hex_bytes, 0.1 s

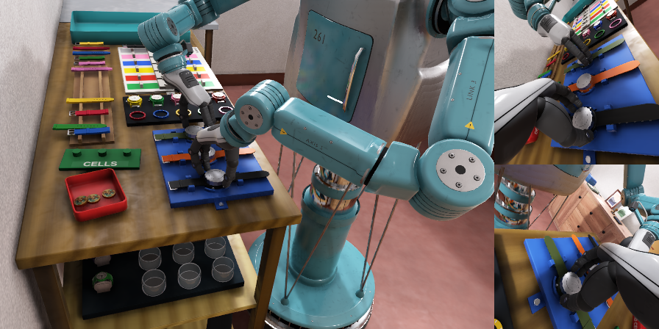R -74 460 785, 0 100 0, 75 0 -66, 46, tips 15 16 124, 24 77 125, 7 78 125. L -16 461 615, 0 100 0, 75 -1 -66, 46, tips 15 -16 124, 24 -78 125, 6 -77 125. Base. Camera 1297, 6 57 82, 99 -11 0

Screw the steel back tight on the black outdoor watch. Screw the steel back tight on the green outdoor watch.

8047FB8037F68057829FD8008008008047ED80080080080080080080081080A77F9DF8007EE800800800800800800800800800800
